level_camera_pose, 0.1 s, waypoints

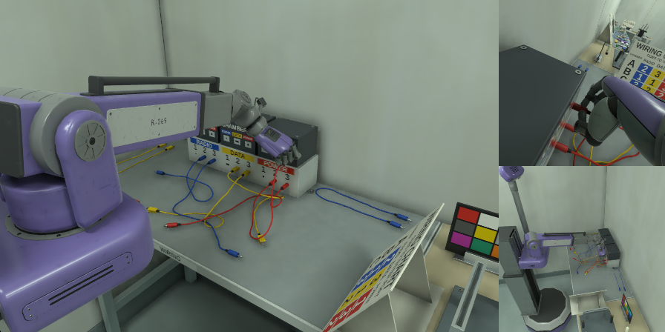R 99 538 1063, 21 93 30, 81 0 -59, 0, tips 15 37 104, 20 57 103, 7 33 70, -8 29 64, -17 31 57. Base. Camera 1423, -1 46 89, 100 2 0
R525635516521593530581500441000t500500500i500500500m500500500r500500500l500500500 B500500500

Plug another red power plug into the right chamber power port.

R525635516524591533580500441000t505515490i502486490r500500499l501500501 B500499500
